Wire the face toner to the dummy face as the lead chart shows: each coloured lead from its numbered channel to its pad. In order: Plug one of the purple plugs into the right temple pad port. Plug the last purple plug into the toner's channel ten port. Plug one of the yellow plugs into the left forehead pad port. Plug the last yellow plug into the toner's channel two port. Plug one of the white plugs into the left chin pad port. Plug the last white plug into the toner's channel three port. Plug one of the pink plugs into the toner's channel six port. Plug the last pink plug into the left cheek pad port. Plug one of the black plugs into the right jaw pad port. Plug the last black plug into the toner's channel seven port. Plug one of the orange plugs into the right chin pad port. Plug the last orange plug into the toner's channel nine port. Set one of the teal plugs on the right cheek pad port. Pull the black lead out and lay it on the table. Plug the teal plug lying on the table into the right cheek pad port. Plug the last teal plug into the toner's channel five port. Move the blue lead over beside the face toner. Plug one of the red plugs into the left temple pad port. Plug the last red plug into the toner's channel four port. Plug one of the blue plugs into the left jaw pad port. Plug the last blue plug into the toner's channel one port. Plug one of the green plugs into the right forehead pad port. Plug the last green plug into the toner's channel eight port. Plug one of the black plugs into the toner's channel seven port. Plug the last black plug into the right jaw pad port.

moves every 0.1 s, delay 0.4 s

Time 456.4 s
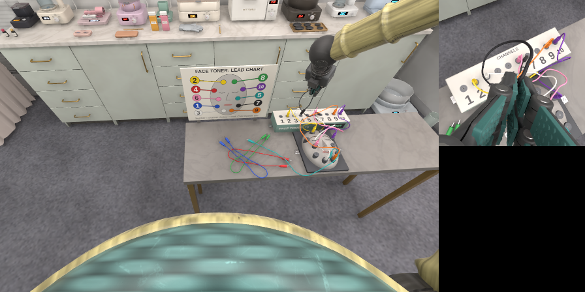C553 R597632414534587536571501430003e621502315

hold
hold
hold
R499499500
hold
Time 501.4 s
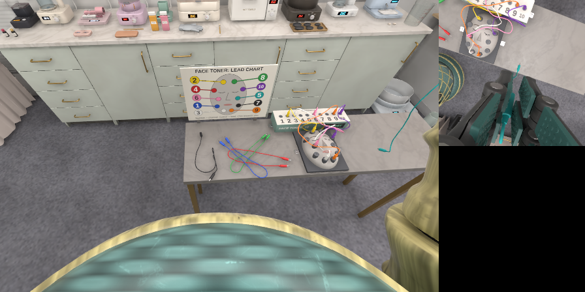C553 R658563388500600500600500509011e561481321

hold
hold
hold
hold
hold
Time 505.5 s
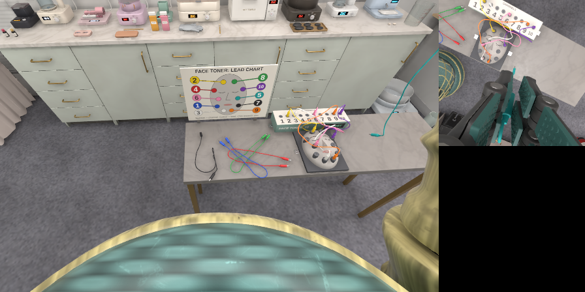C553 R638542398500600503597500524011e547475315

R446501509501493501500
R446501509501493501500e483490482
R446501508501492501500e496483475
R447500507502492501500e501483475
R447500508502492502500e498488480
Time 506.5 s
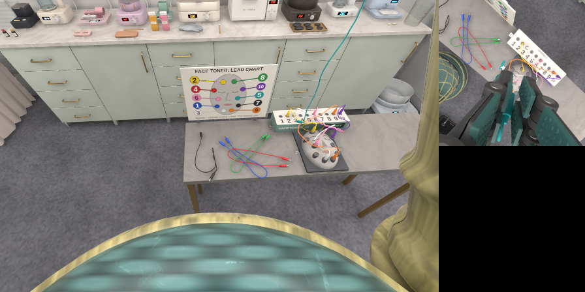C553 R582542408496600507587500549011e526468300

R447500508500489501500e505497496
R446502508500489501500e504499499
R446502508500488501500e506500502
R446506507500488501500e501502505
R448512507500489501500e501504508
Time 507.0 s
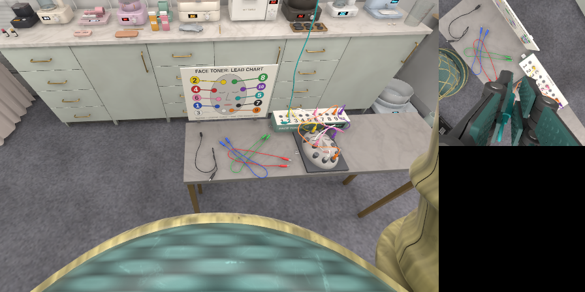C553 R552542414495600506576500565011e524465295

R452522506500489501500e503506511
R458532505501488501500e499508512
R468541503501488501500e495510513
R476547501500488500500e495511514
R483552499500488500500e498511516
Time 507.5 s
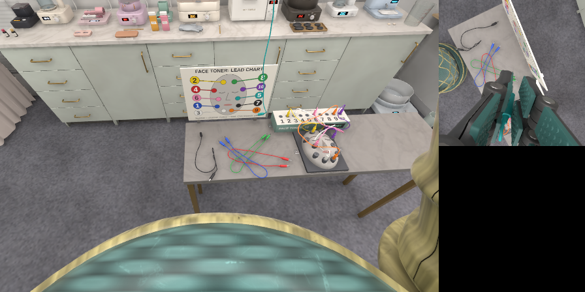C553 R523545418493600505560500580011e525466297

R489553498500488500500e500511516
R496552496500487499500e503511516
R501546495500487499500
R501528495500491499500
R501509498
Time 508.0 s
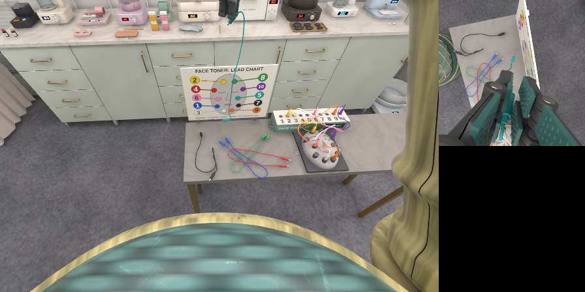C553 R506568420492600503540500591011e524472305

hold
hold
hold
R506510497499493497500
R511520493499485495500
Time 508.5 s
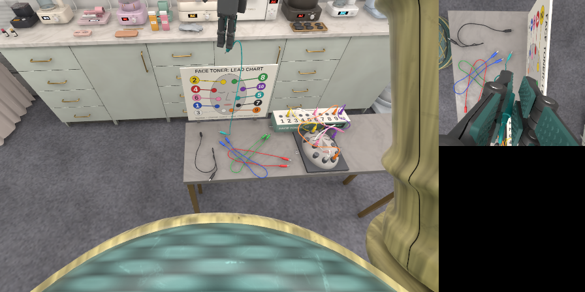C553 R505587418493600502523500597011e525476311

R513521491500482493500
R514516491500483492500
R514511491500483492500
R515509490501483492500
R517507491501483493500
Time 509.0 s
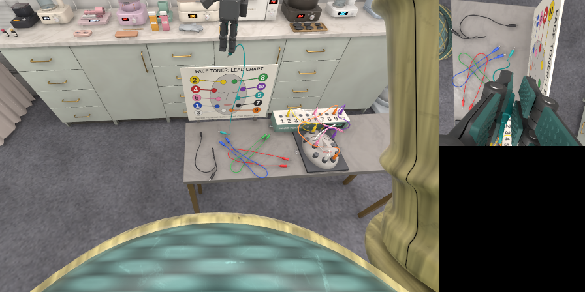C553 R509593416498600500509500600011e525477312

R517506491501482493500
R518505491502482492500
R518505491503483492500
R517504491504483493500
R518505491504483493500e502491489
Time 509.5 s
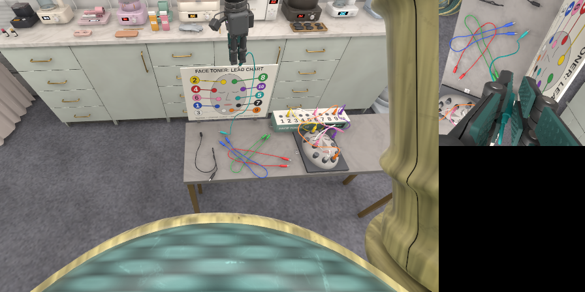C553 R516598412511599503480500598011e524476311

R520505491504483493500
R520506491504483494500
R519506491505483494500
R519505491506483494500
R520506491506483495500
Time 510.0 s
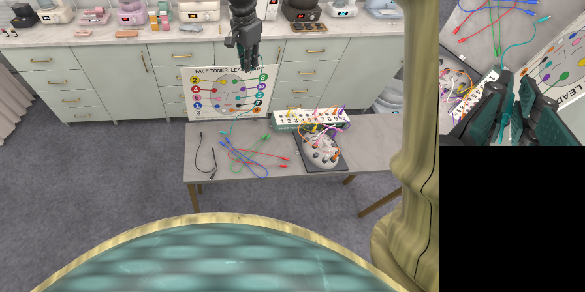C553 R527602407523596515446500584011e525471304

R520507492506483495500
R521507493506483495500
R521507492506483496500
R520507492507483497500
R522508493507483497500
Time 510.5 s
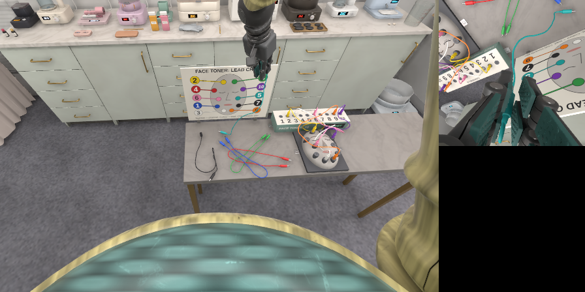C553 R538605402525591532421499562011e525467299

R523509493507483497500
R524509493507482498500
R526510492506482499500
R529512491505482499500e520504514
R534514491503482500500e536503517
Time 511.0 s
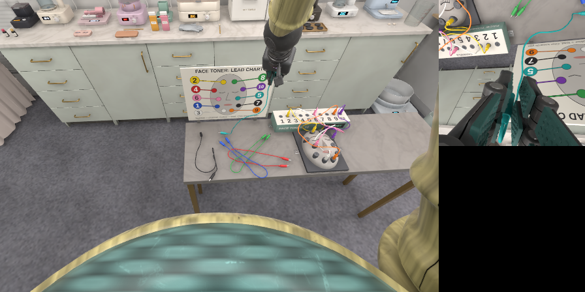C553 R548609398519585549407500536011e524466297

R539515490501482500500e555502517
R542517490499481500500e571503515
R543518489499481500500e579506511
R542519490499482500500e583509506
R542519491499482500500e580513503
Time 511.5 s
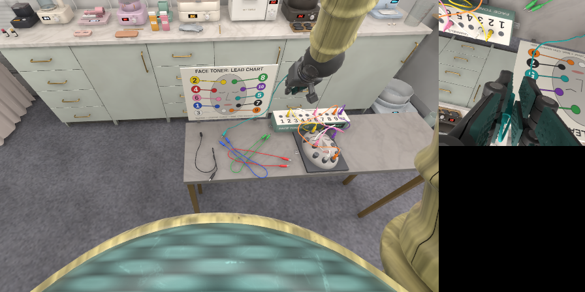C553 R564615394501580561400500502011e533468302

R541519493498481499500e570517503
R541521495499481499500e553520507
R541522496499481499500e537524514
R540522496499482499500e526525518
R539523497498482499500e521527521
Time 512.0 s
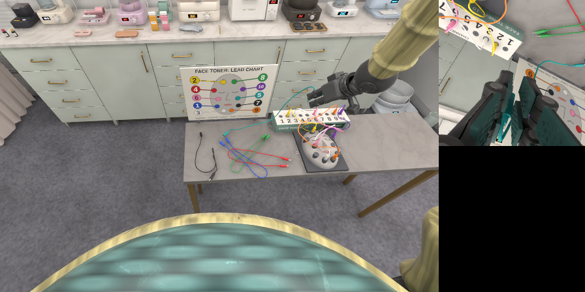C553 R589627387478581555407500463011e582474307

R538524498499481499500
R538525499499481499500
R538526500499482498500
R537530500500483498500e523537520
R534533500500484499500e527540517
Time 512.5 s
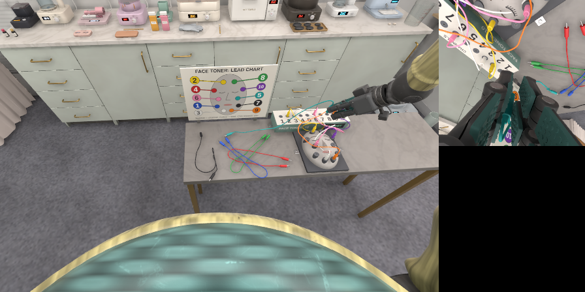C553 R611639385462582542426500433011e598488317

R527536499500489499500e524538515
R517536500500495499500e518533512
R507530500e513525509
R500521499e508517506
R498510499501500499500
